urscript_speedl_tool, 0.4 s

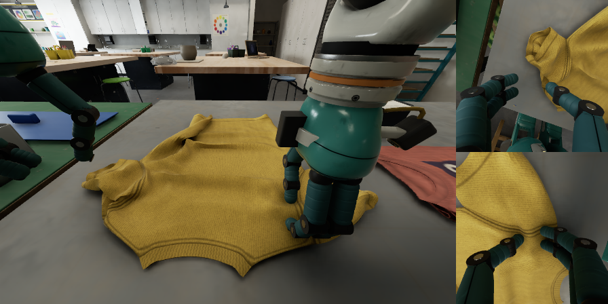R 93 181 127, 0 100 0, -1 0 -100, 24, tips 0 -21 145, 12 20 146, -12 20 146. L -212 108 147, 0 100 0, 93 0 36, 40, tips 0 29 145, 12 -28 146, -12 -28 147. Base. Head 0 35. Camera 198, 0 57 82, 100 0 0

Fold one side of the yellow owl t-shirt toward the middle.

speedl(in_tool([0.000, 0.000, 0.000, 0.00, 0.00, 0.00]), a=5) # right
rq_move(204) # right
set_thumb([0.000, 0.000, 0.000]) # right
set_index([0.000, 0.000, 0.000]) # right
set_middle([0.000, 0.000, 0.000]) # right
speedl(in_tool([0.045, -0.009, -0.004, 0.00, 0.00, 0.56]), a=5) # left
rq_move(173) # left
set_thumb([0.000, 0.000, 0.000]) # left
set_index([0.000, 0.000, 0.000]) # left
set_middle([0.000, 0.000, 0.000]) # left
set_base([0.000, 0.000, 0.000])
set_head([0.00, 0.00])
